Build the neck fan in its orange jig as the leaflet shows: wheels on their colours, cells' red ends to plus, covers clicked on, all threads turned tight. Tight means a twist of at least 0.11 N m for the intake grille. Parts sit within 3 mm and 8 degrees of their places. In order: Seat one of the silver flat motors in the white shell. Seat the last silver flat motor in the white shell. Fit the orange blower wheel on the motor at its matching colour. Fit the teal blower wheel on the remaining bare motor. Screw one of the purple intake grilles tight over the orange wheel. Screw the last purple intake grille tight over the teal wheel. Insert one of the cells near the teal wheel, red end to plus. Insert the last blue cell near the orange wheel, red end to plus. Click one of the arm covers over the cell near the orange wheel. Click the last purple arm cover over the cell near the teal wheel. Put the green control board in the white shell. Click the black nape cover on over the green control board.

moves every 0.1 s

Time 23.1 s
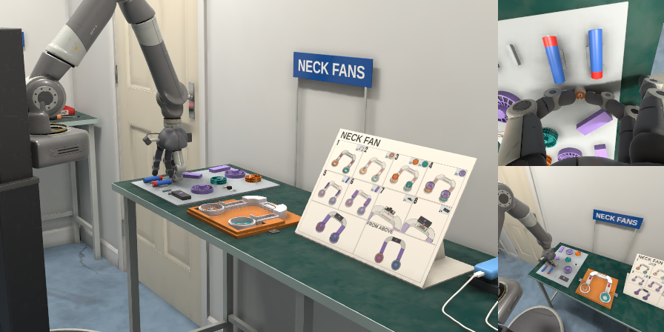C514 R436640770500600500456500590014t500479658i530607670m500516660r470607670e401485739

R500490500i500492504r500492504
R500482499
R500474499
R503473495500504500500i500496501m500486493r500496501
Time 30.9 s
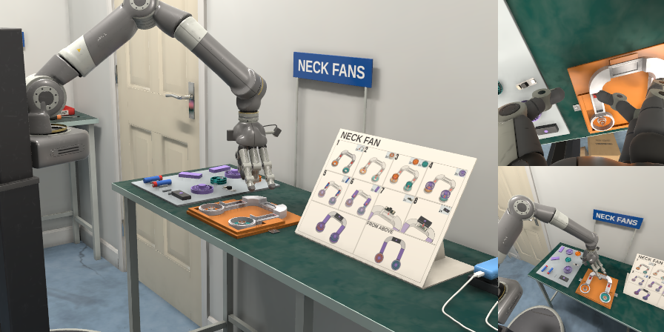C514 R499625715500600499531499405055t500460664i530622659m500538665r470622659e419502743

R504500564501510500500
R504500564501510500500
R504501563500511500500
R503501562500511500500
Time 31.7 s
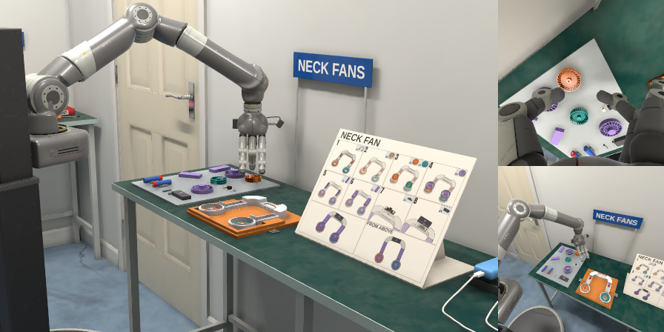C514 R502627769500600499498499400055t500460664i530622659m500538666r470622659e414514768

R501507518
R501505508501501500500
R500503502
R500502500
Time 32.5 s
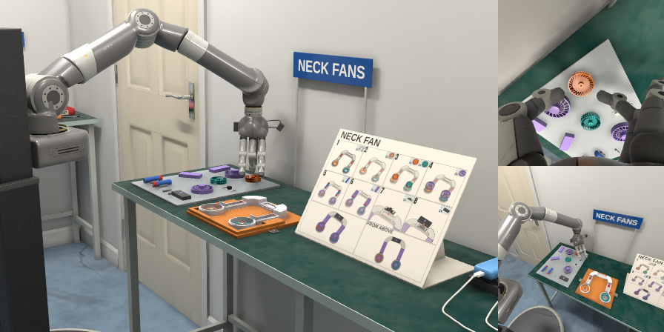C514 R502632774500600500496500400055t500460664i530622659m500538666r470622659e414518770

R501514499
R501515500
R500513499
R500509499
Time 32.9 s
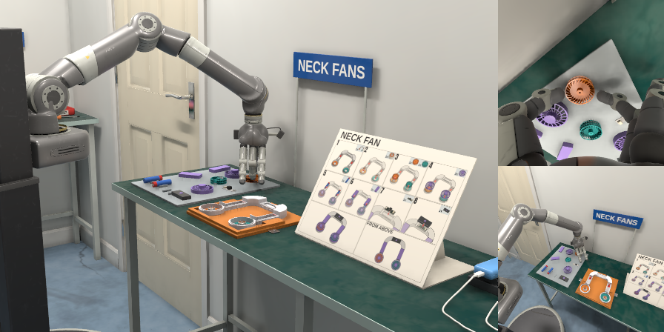C514 R503637774500600500496500400055t500460664i530622659m500538666r470622659e416520771

R500505500
hold
R500501500
Rt500502497i500503498m500496495r500502498
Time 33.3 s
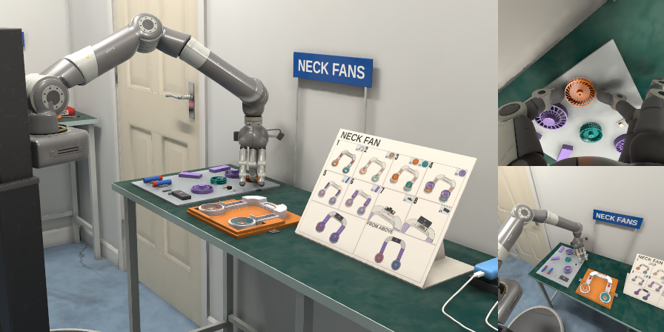C514 R503639774500600500496500400055t500460664i530622659m500538665r470622659e416521771

Rt500505494
Rm500496496
Rm500496498r500503497
hold
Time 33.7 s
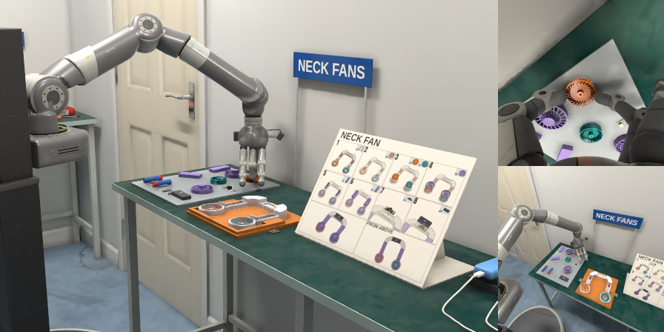C514 R503639774500600500496500400044t500465657i530624657m500532660r470621660e416521771

Rt500501500m500496499
Rt500497504m500499500
Rt500501503i500497502m500494498r500502498
Rt500505501i500493506m500490497r500498501
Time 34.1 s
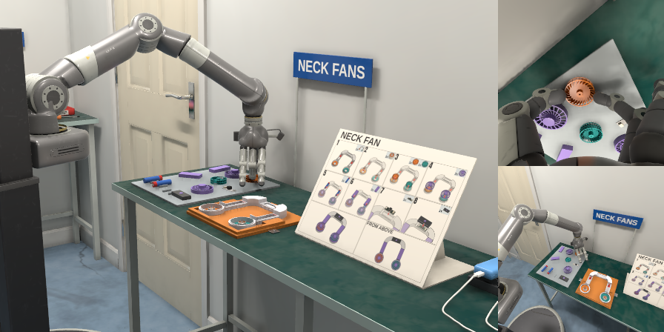C514 R503638774501600500496500400044t500463660i530623658m500531660r470620661e416521771

Rt500508497i500493506m500487495r500495504
Ri500492506r500493505
Rt500508496i500492506r500495504
Ri500492506r500497502
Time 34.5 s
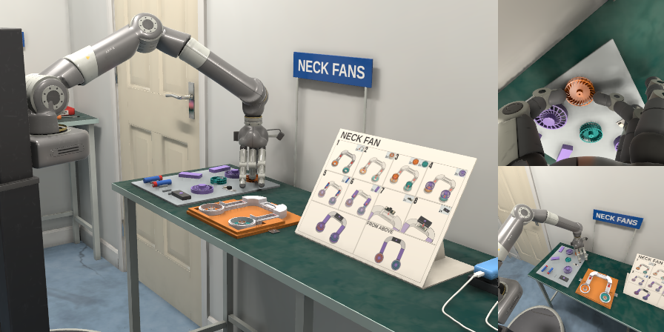C514 R503638774501600500496500400044t500463660i530615665m500530660r470609669e416521771

Ri500492505r500499500
Ri500492505
R500499500i500492505r500501499
R500494500i500492505
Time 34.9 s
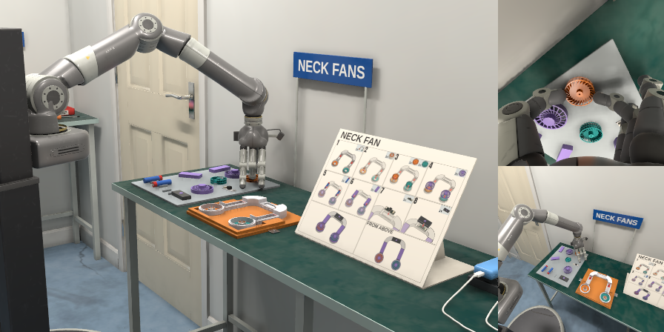C514 R503638774500600500496500400044t500463660i530604672m500530660r470603673e416521771

R500487500i500492504
R499479500
R498475498i500495502
R497477490
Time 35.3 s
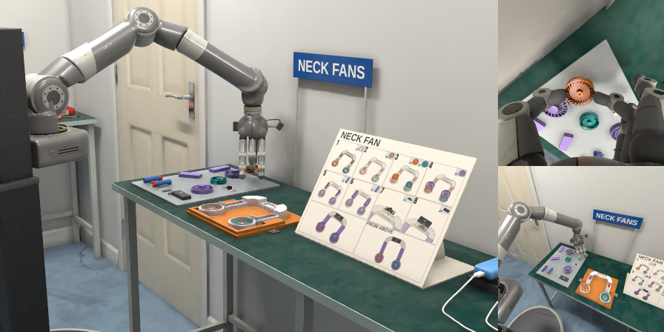C514 R502630773501600500496500400044t500463660i530597675m500530660r470603673e414516770

R494482481500499501500
R489490467
R486497456500498500500
R483500450500497500500
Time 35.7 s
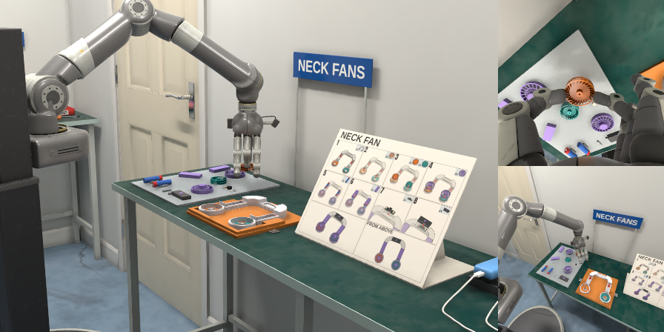C514 R497625757501600500499500400044t500463660i530596676m500530660r470603673e411508764

R481500446500497501500
R481500444500498501500
R481500444500498500500
R481500445499498500500
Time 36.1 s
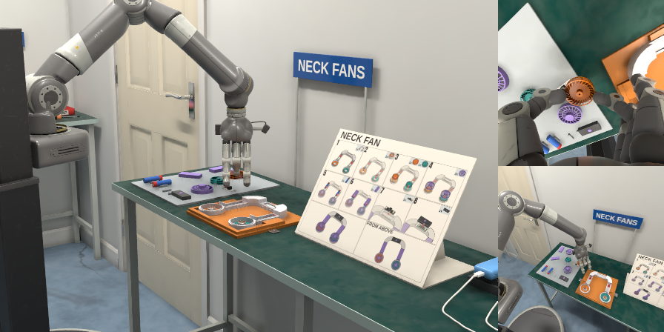C514 R488625732501600501503501400044t500463660i530596676m500530660r470603673e411499754

R481499445499498500500
R481499445499497501500
R481500445500497501500
R482501447500498500500
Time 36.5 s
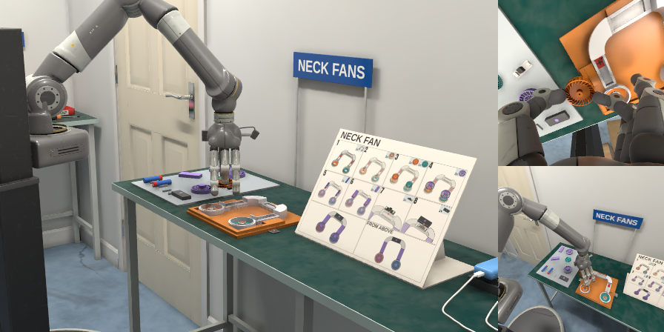C514 R481625711500600501506501400044t500463660i530596676m500530660r470603673e411494742

R483501450499498500500
R485502457
R488504466500499500500
R492505475500499500500
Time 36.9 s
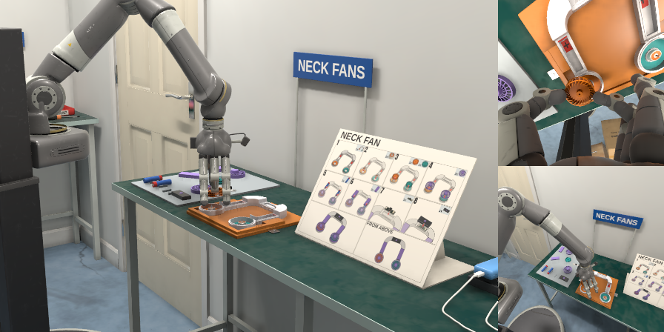C514 R474627690501600501509501400044t500463660i530596676m500530660r470603673e413491732

R494505483
R497504491
R499502496
R500501499499499500500
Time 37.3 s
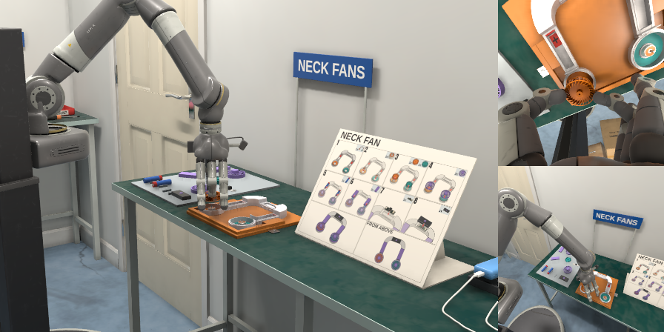C514 R473628686500600500509500400044t500463660i530596676m500530660r470603673e414492729

hold
hold
hold
R500504501
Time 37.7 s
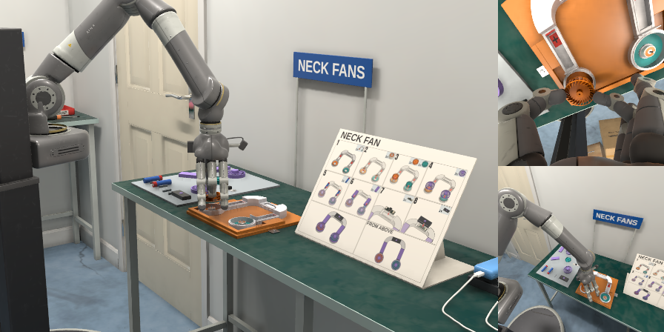C514 R473629686500600500510500401044t500463660i530596676m500530660r470603673e414492730

R500508501
R500511501
R500512500
R500510500
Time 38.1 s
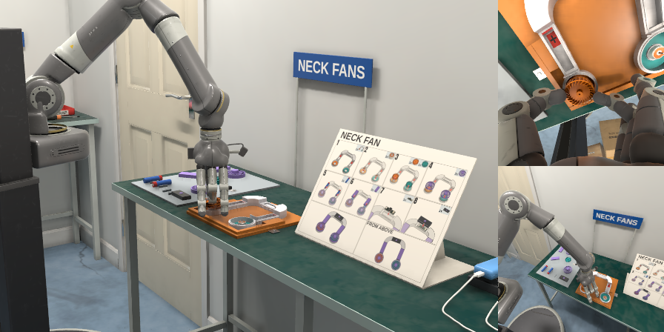C514 R473633687500600500510500401044t500463660i530596676m500530660r470603673e416494729

R500508500
R499506500
R499504500
R500502500
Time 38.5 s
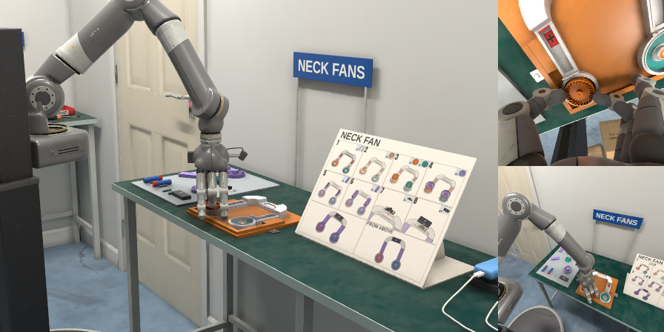C514 R473636687500600500510500401044t500463660i530596676m500530660r470603673e418496729

hold
hold
R500500500
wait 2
Rt500504498m500494498r500503498
Rt500501500m500499500r500501500
Rt500498502m500502500
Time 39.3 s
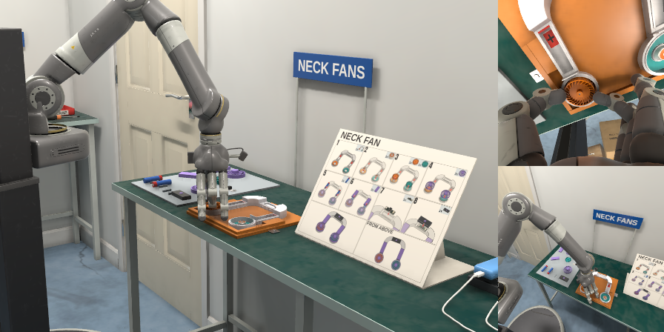C514 R473636687500600500510500401044t500463660i530596676m500531660r470603674e418496729

Rt500497504m500503500
Rt500497506i500502499m500505502r500502499
Rt500499501i500514492m500506504r500511492
Ri500519489r500512491
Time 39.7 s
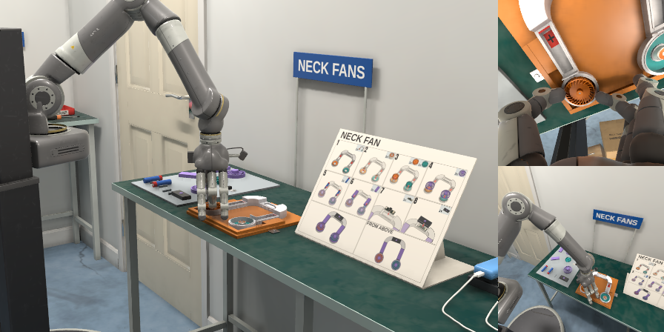C514 R473636687500600500510500401051t500461663i530603672m500536663r470608670e418496729

Ri500516491r500512492
Rm500501501r500507495
Rt500499499r500502499
Rr500501500
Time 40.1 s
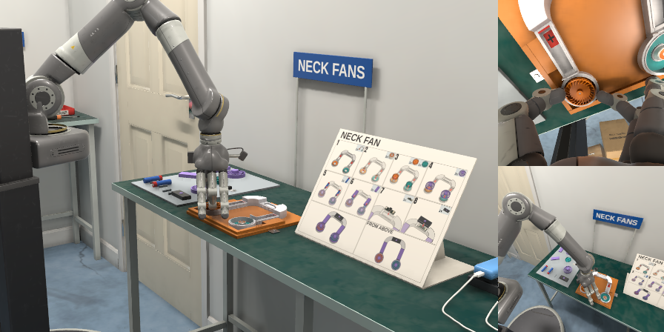C514 R473636687500600500510500401053t500461662i530615665m500538664r470617664e418496729

hold
hold
R500494500i500501499r500501499
R500488500t500499502i500505496m500500501r500506495
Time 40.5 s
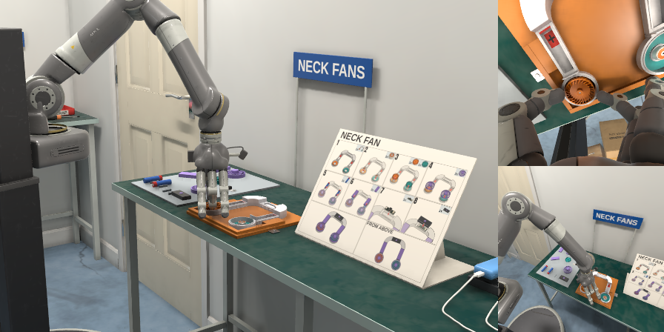C514 R473634687501600500510500401054t500460661i530615665m500538664r470615665e418495729

R500482501i500507494r500505496
R500479504501499501500i500507494r500505496
R500481511500496501500i500505495r500505496
R500487522500492500500i500504497r500505495
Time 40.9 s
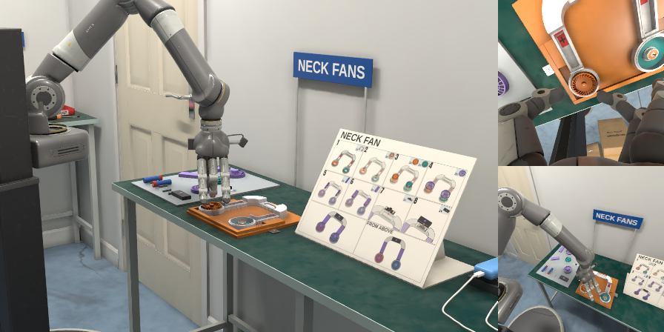C514 R473626690500600500514500401055t500459664i530623658m500538665r470621661e413491731

R500494537500488500500
R501498548500484500500r500504496
R502500555500481500500r500503497
R501500557500480501500r500503497
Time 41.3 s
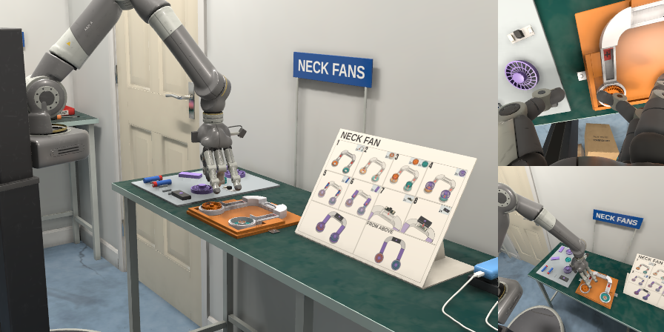C514 R473625712500600500539500408055t500460664i530625657m500538665r470619662e407488737

R500500559500479500500
R501500559500479500500r500503497
R501500559501480500500r500506494
R501500558501480500500r500507494
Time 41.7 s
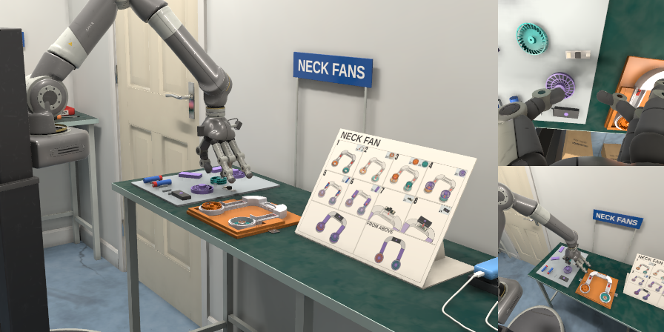C514 R474625738500600500566500425055t500460664i530625657m500538665r470618663e402488745

R500501556500481500500
R501501553500482500500r500503497
R501504545501484500500r500503497
R501506536501487500500r500503497
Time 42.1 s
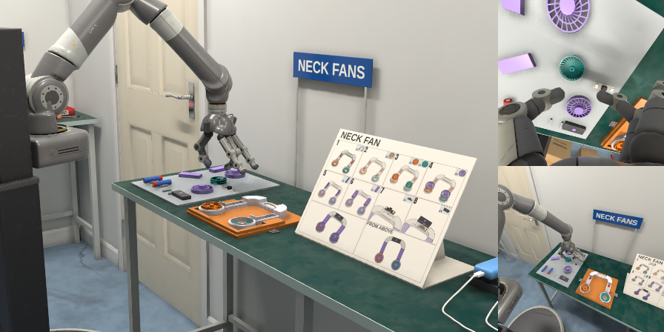C514 R474627760500600500584500445055t500460664i530625657m500538665r470620661e401490753

R500507527500491500500
R500508519500494500500
R500506510501496500500
R500504503r500504496
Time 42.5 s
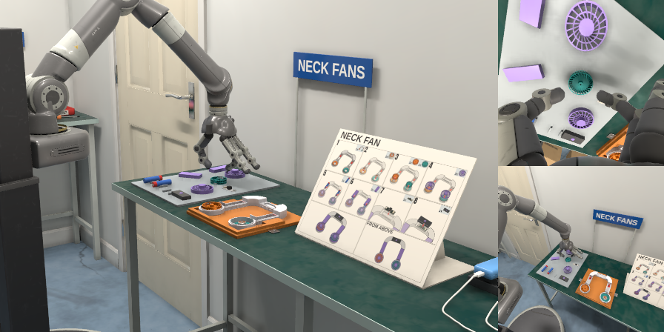C514 R474629767500600500588500453055t500460664i530625657m500538665r470622659e402493756

hold
hold
hold
R500505499
R501511500
